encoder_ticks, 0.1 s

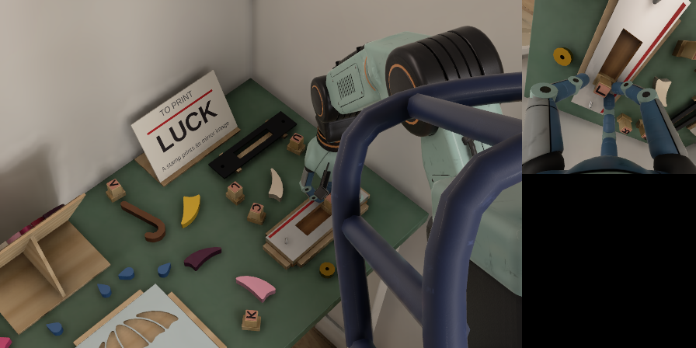R joints 19 37 101 5 38 -27, 456 -160 45, -4 3 -100, 100 7 -3, 26, tips 0 -40 147, 10 6 147, -10 6 147. Torso joints 286. Camera -45 441 1152, 45 -39 -80, -65 -76 1
2264,2467,3202,2107,2475,1742,26,0,-40,147,10,6,147,-10,6,147,286

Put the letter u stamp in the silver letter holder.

2264,2459,3202,2106,2482,1743,26,0,-40,147,10,7,147,-11,7,147,286
